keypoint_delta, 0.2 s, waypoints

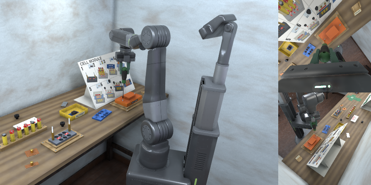R -44 538 1463, 0 100 0, 96 0 30, 31. Base. Camera 1587, 3 41 91, 100 -8 0

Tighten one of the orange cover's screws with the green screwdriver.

R500508500509499505491499500 B500500500
